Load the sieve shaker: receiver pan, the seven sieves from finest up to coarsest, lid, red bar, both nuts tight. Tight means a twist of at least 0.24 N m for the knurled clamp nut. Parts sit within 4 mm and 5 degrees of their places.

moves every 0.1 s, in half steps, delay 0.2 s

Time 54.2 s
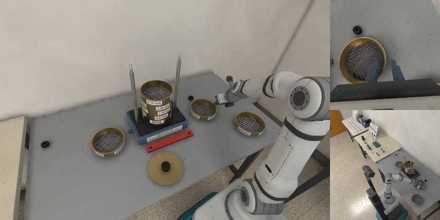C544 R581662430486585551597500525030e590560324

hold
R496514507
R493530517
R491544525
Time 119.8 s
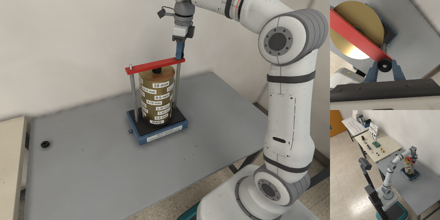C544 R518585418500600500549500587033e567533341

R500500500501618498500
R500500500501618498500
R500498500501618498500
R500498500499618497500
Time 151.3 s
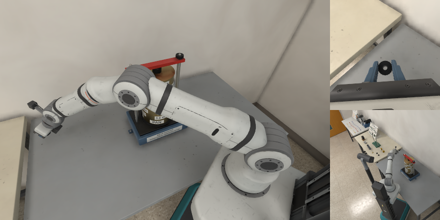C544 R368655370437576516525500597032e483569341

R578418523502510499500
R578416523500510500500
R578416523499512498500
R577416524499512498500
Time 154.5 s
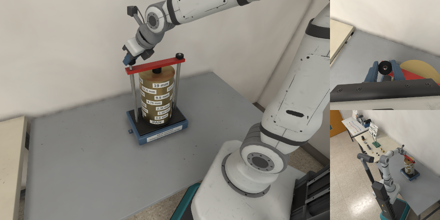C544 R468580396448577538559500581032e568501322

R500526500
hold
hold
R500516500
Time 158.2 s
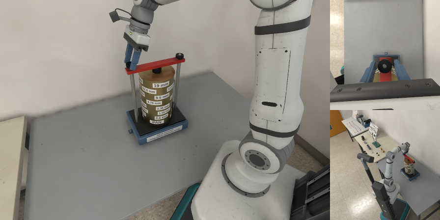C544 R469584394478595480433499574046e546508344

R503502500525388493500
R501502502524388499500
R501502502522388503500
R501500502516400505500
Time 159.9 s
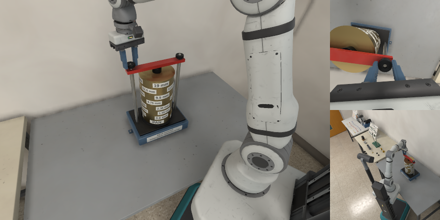C544 R469584395500600500423500436033e543509341

R500500500500550500500
R500500500500596500500
R500500500500620500500
R500502500502624499500
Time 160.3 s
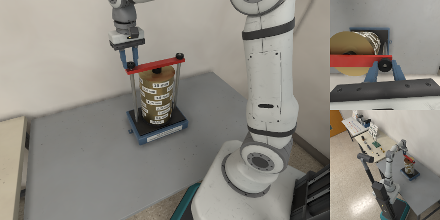C544 R469584395500600500406500465033e543509341

R500502500502624499500
R500500500500624500500
R500500500500624500500
R500500500500624500500
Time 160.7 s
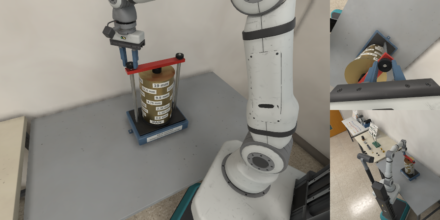C544 R470585395500600500409500541033e543509341

R500500500500624500500
R500500500499624498500
R500500500499626498500
R500500500500626500500
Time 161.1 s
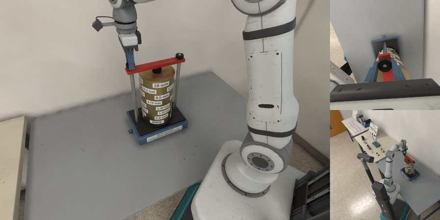C544 R470585394500600500475500597033e543509341

R500500500500624500500
R500500500499624498500
R500500500500624500500
R500500500500624500500
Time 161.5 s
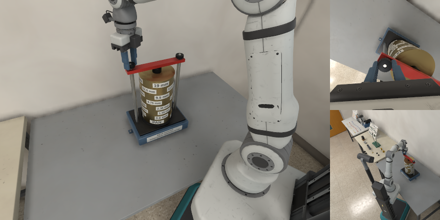C544 R470585394500600500560500580033e543509341

R500500500500626500500
R500500500500626500500
R500500500500624500500
R500500500500624500500
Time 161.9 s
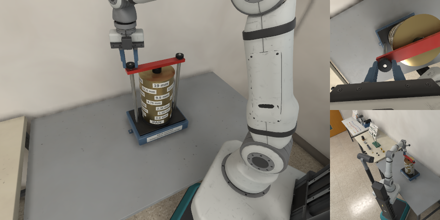C544 R470585394500600500600500503033e543509341

R500500500500624500500
R500500500500626500500
R500500500500626500500
R500500500500624500500
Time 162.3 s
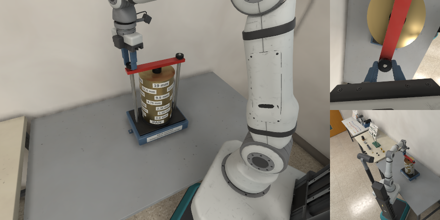C544 R469585394500600500556500417033e543509341

R500500500500624500500
R500500500500616500500
R500500500500576500500
hold
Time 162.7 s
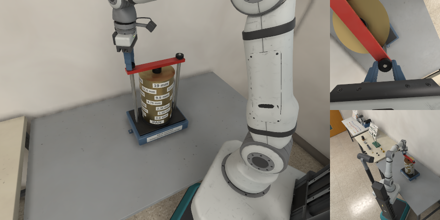C544 R469585394500600500482500402033e543509341

hold
hold
R500500500500500500510
hold
hold
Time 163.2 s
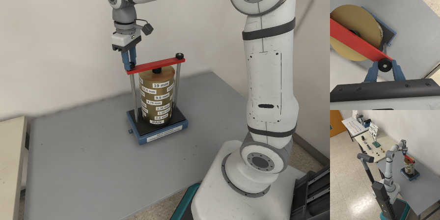C544 R469585394500600500460500408033e543509341

hold
hold
hold
R500500500500474500500
R500498500500430500500
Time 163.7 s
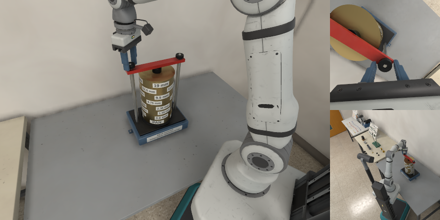C544 R469585394500600500460500408043e543509341

R500498500500396500500
R500498500500384500500
R502500499500382500500
R502500499500382500500
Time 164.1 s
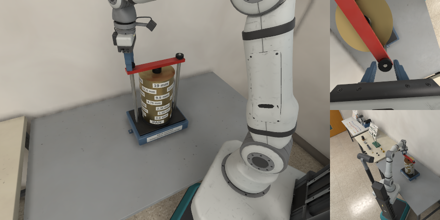C544 R469585395500600500512500401043e543509341

R500500500500382500500
R500500500500382500500
R500500500499382498500
R500498500499382498500
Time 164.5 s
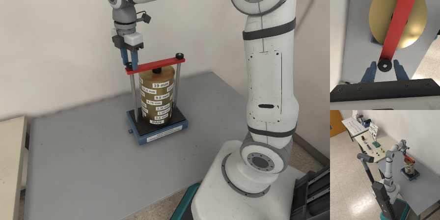C544 R469585394500600500583501444043e543509341

R500500500500382500500
R500500500498382501500
R502500499498382501500
R501500502500380500500
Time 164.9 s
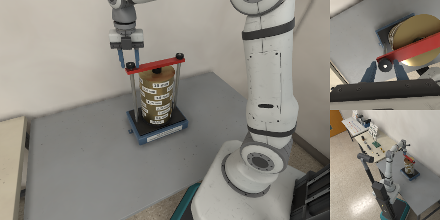C544 R469585394500600500597500525043e543509341

R500500500500380500500
R500498500500382500500
R500500500500382500500
R500500500500382500500
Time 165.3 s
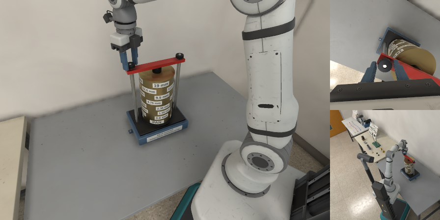C544 R469585394500600500545500590043e543509341

R500500500500382500500
R500498500500382500500
R502500499500382500500
R502500499500382500500
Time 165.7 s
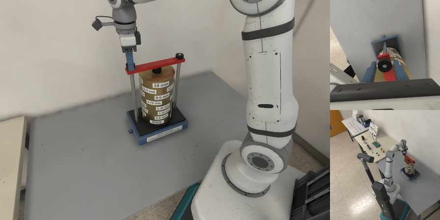C544 R469585395500600500462500593043e543509341

R500500500500382500500
R500498500500382500500
R500500500500408500475
R500500500500452500500
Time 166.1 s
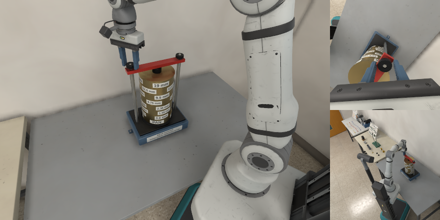C544 R469585395500600500406500533043e543509341

hold
hold
hold
hold
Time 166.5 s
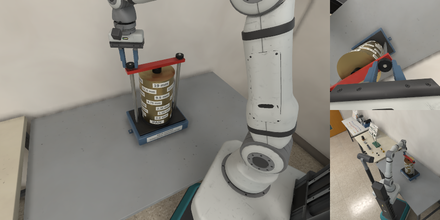C544 R470585394501600500400501501033e542509341

R500500500500526500500
R500500500500570500500
R500500500500604500500
R500500500500616500500
R500500500500618500500
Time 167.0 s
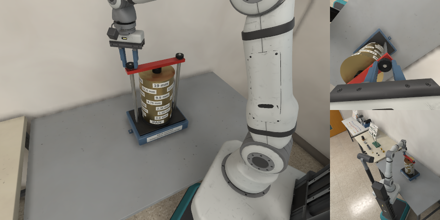C544 R470585394501600500403501523033e542509341

R500500500500618500500
R500500500500620500500
R500500500502620499500
R500500500502618499500
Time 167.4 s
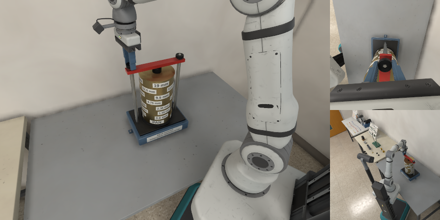C544 R470585394500600499453501588033e543509341

R500500500502618499500
R500500500502618499500
R500500500502618499500
R500500500502618499500
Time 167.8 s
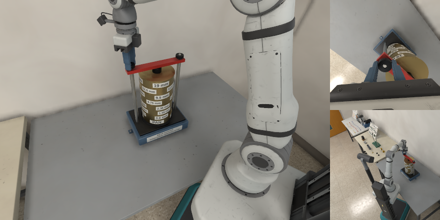C544 R470585394500600499535501594033e543509341

R500500500502618499500
R500500500502618499500
R500500500502618499500
R500500500500618497500
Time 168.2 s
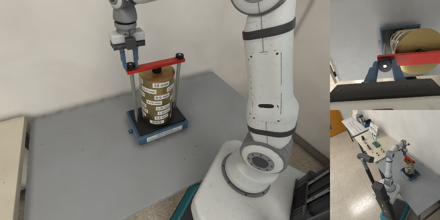C544 R470585394499600500594501535033e543509341

R500500500499618498500
R500500500499618498500
R500500500499620498500
R500500500499620498500
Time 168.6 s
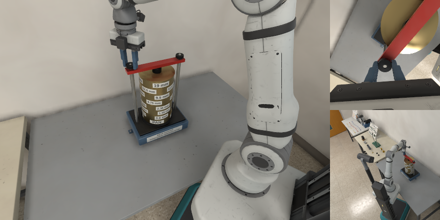C544 R469585394499600500583501444033e543509341

R500500500499618498500
R500500500499618498500
R500500500499618498500
R500500500499592498500
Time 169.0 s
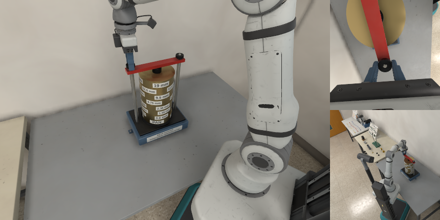C544 R469585394500600500513501401033e543509341

R500500500499548498500
hold
hold
hold
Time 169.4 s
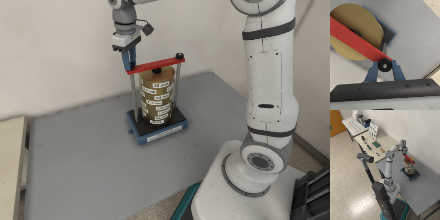C544 R469585394500600500461500408033e543509341

R500498500500500500510
hold
hold
R500500500
R500500500500474500500
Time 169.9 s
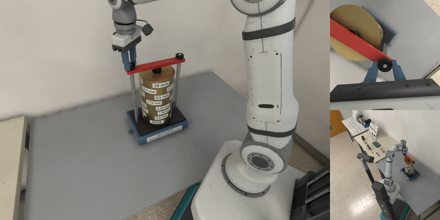C544 R469585394500600501460501408042e543509341

R500500500498430501500
R500500500498396501500
R501500502500384500500
R500500500500382500500
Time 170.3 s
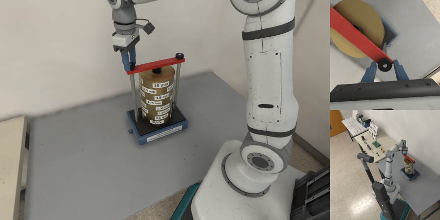C544 R469585394500600500482500402043e543509341

R502500499500380500500
R502500499500380500500
R500498500500382500500
R500498500500382500500
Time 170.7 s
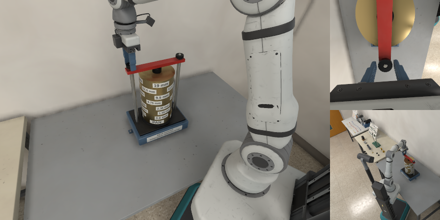C544 R469585395500600500561500421043e543509341

R500500500500382500500
R500500500500382500500
R500500500500382500500
R500500500500382500500
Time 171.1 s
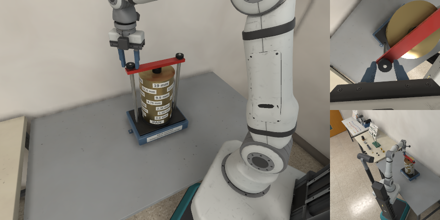C544 R470585395500600500600500494043e543509341

R500500500500382500500
R500498500500382500500
R500500500500382500500
R500500500500382500500
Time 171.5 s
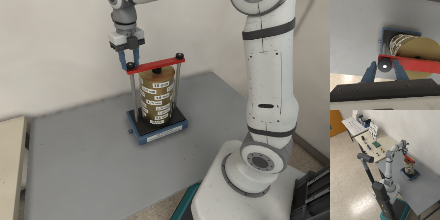C544 R469585395500600500570500571043e543509341

R502500499500382500500
R502498499500382500500
R500500500500382500500
R500500500500382500500
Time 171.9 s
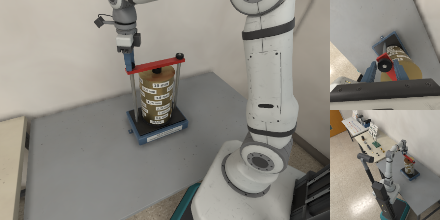C544 R469585395500600500483500598043e543509341

R500500500500382500500
R500498500500382500500
R500498500500382500500
R500500500500406500475
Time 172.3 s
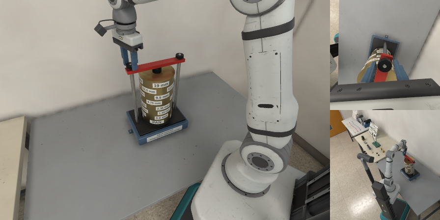C544 R469585395500600500421500561043e543509341

R502500499500452500500
hold
R500500500
R500500500500500500500
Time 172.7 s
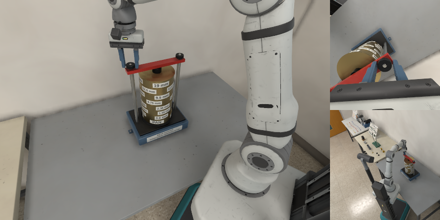C544 R469585395500600500400500502035e543509341

hold
R500500500500526500500
R500500500500570500500
R500500500500604500500
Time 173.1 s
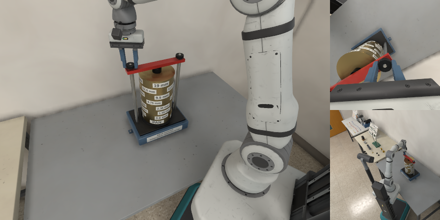C544 R470585395500600500400500503032e543509341

R500500500500616500500
R500500500500618500500
R500500500502618499500
R500500500502620499500
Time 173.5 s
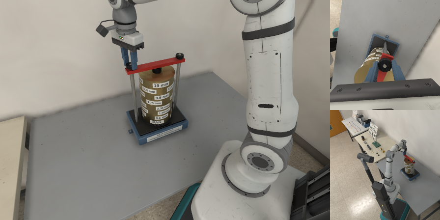C544 R470585394500600500427500568032e543509341

R500500500500620500500
R500500500500618500500
R500500500500618500500
R500500500500618500500
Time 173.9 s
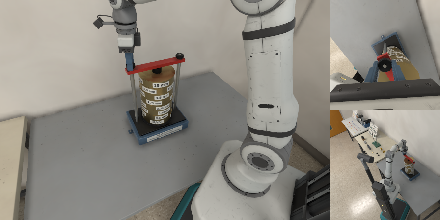C544 R470585394500600500504500600032e543509341

R500500500500618500500
R500500500500618500500
R500500500500618500500
R500500500500618500500
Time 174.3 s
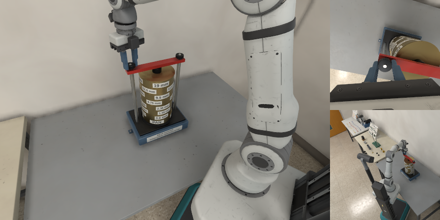C544 R470585394500600500577500563032e543509341

R500500500500618500500
R500500500500618500500
R500500500500618500500
R500500500499620498500
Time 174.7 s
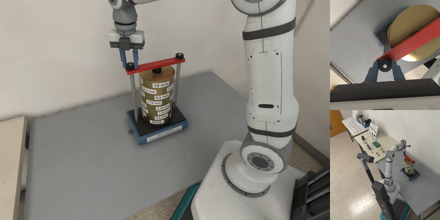C544 R469585394499600500599501484032e543509341

R500500500499620498500
R500500500500618500500
R500500500500618500500
R500500500500618500500
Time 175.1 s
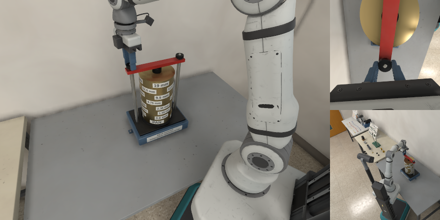C544 R469585394500600500552501415032e543509341

R500500500500618500500
R500500500500594500500
R500500500500548500500
hold
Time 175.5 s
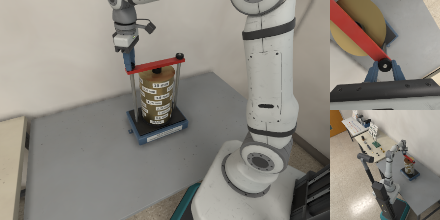C544 R469585394500600500472500404032e543509341

hold
R500500500500500500511
hold
hold
hold
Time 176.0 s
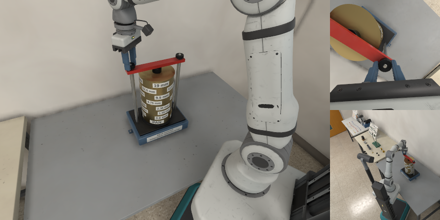C544 R469585394500600500461500408032e543509341

R500500500500492500500
R500500500500452500500
R500500500500410500500
R500498500500388500500
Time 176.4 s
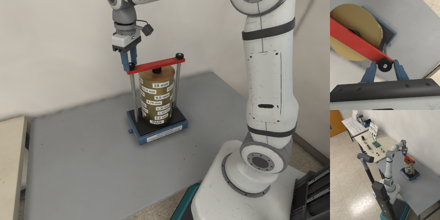C544 R469585394500600500463500407043e543509341

R500498500500382500500
R500498500500382500500
R500500500499382498500
R502500499499382498500
